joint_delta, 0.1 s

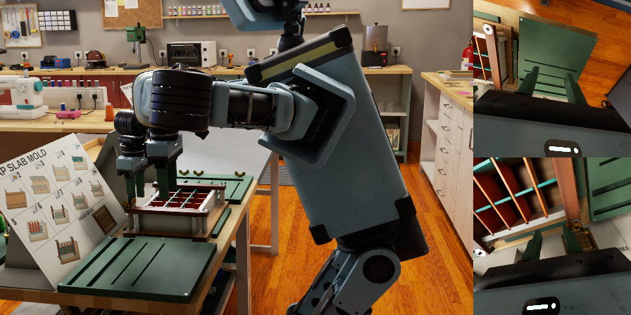R joints 105 3 -93 72 -96 85 -105, 521 36 83, 1 1 -100, 10 100 1, 40. L joints 138 62 -114 136 -81 82 -109, 348 256 183, -1 0 -100, 0 100 0, 50. Torso joints 445. Base. Camera -27 1306 555, 19 -95 -26, -98 -19 -2

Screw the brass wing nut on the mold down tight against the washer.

R499495498531501505516499 L500501500500500500499500 B500500500
